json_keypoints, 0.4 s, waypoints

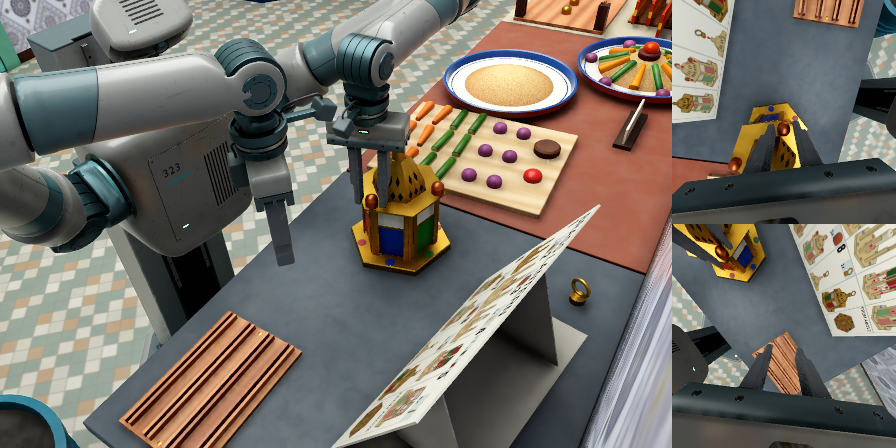R 467 -97 241, 0 0 -100, 82 -58 0, 42. L 434 141 151, 0 -1 -100, -92 -40 0, 33. Base. Camera 939 -449 794, -53 52 -67, 75 66 -8
{"right": {"points": [466.8, -96.7, 360.6, 441.4, -78.6, 240.6, 492.4, -114.7, 240.6]}, "left": {"points": [433.9, 141.3, 271.0, 409.9, 130.2, 151.1, 458.1, 151.0, 151.0]}, "base": [0.0, 0.0, 0.000]}

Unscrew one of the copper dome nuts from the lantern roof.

{"right": {"points": [467.3, -96.3, 360.3, 441.8, -78.5, 240.2, 492.9, -114.4, 240.3]}, "left": {"points": [434.6, 141.5, 271.1, 414.8, 155.0, 151.1, 453.2, 126.8, 151.0]}, "base": [-0.3, 0.0, 0.000]}
